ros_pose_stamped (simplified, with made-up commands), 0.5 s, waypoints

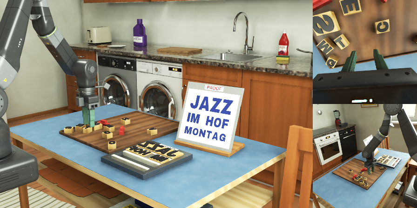R 485 35 68, 0 -1 -100, -14 -99 1, 41. Base. Camera -381 -1232 530, 68 69 -25, 71 -71 -1
pose: {position: {x: 0.4848, y: 0.0351, z: 0.0682}, orientation: {x: 0.998, y: -0.068, z: 0.000, w: 0.003}}
gripper: {position: 0.0411}
base: {forward: 0.0000, left: 0.0000, turn_left: 0.000}

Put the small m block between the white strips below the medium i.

pose: {position: {x: 0.5136, y: 0.1468, z: 0.0577}, orientation: {x: 0.977, y: 0.214, z: 0.000, w: 0.000}}
base: {forward: -0.0002, left: -0.0002, turn_left: 0.000}
